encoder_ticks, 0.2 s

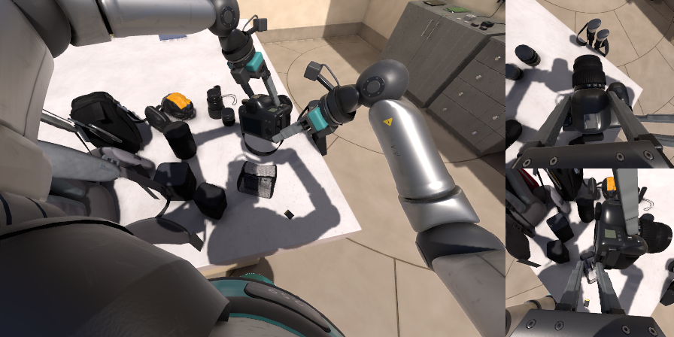R joints 44 15 -39 100 -117 88 -13, 420 78 314, 8 63 -77, 94 -30 -15, 24. L joints 98 49 -105 90 99 -56 -155, 519 159 333, 29 -32 -90, -27 -93 24, 72. Torso joints 534. Camera 78 26 652, 53 20 -82, 36 -93 0
2545,2215,1601,3189,720,3051,1895,24,3167,2605,849,3074,3180,1414,285,72,534

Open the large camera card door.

2540,2221,1603,3206,722,3055,1903,24,3169,2610,852,3078,3184,1413,286,62,534
